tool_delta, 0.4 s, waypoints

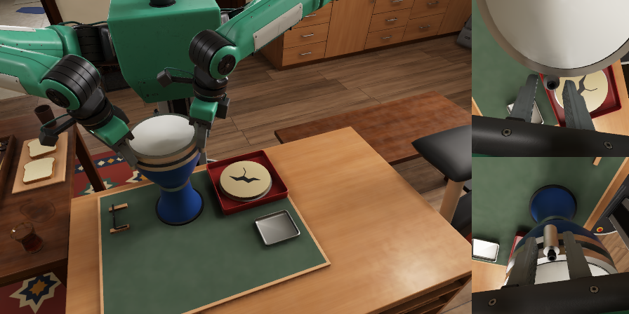R -260 471 524, 14 98 16, -75 0 66, 30. L -93 469 581, -20 98 4, 19 0 98, 30. Base. Camera 753, -3 68 74, 100 4 0

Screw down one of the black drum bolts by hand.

R500500497500500499500 L501500498499500500500 B500500500
